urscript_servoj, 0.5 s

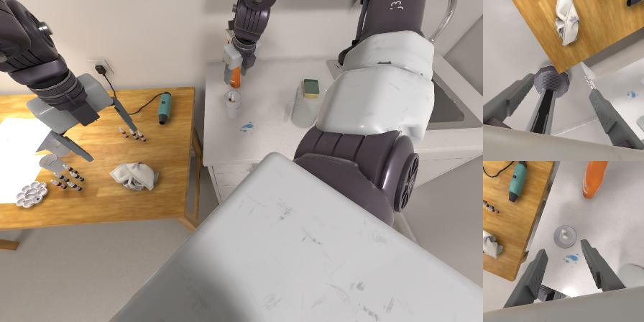R joints -33 119 17 107 -51 3 135, 500 -483 200, 34 -7 -94, -17 -98 2, 60. L joints 135 -13 -140 87 -29 46 -164, 510 -57 261, 0 0 -100, 0 -100 0, 104. Torso joints 841. Camera 99 -55 626, 33 -38 -86, -75 -66 0
servoj([-0.5717, 2.0702, 0.3047, 1.8625, -0.8937, 0.0440, 2.3623]) # right
rq_move(107) # right
servoj([2.3519, -0.2291, -2.4389, 1.5139, -0.5076, 0.8046, -2.8626]) # left
rq_move(0) # left
set_torso([0.841])

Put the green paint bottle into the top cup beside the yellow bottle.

servoj([-0.5319, 2.0645, 0.2959, 1.8856, -0.9241, 0.0517, 2.3697]) # right
servoj([2.3523, -0.2293, -2.4389, 1.5147, -0.5077, 0.8035, -2.8623]) # left
